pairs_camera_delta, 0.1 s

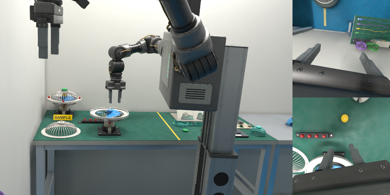R -187 21 1796, -7 97 21, 90 -3 42, 44. L -254 -120 791, -7 97 22, 6 23 -97, 110. Base. Camera 1368, 7 -97 -22

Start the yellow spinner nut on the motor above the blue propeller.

R: position x=-3 y=+30 z=+53 rotation rx=+2.1 ry=-23.6 rz=-4.9 | base forward=+0 left=+0 turn_left=+0.0
